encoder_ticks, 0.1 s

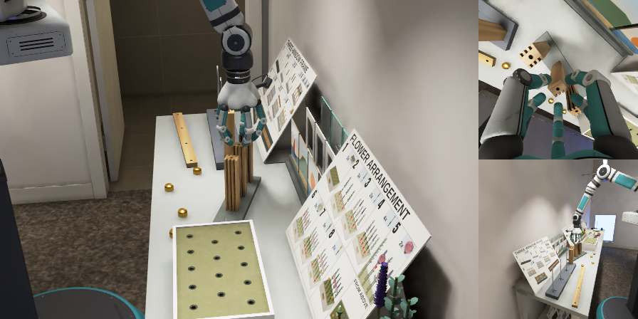R joints 30 52 101 1 27 99, 514 -261 181, 1 0 -100, -64 -77 -1, 47, tips 0 -32 147, 30 -10 147, 18 25 146, -19 26 147, -30 -9 147. Torso joints 882. Base. Camera -77 -1439 784, 40 80 -45, 89 -45 -2
2391,2640,3197,2061,2350,3173,47,0,-32,147,30,-10,147,18,25,146,-19,26,147,-30,-9,147,882,0,0,2048

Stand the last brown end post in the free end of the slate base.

2392,2642,3197,2062,2348,3172,47,0,-32,147,30,-10,147,18,25,146,-19,27,148,-31,-10,147,882,0,0,2048
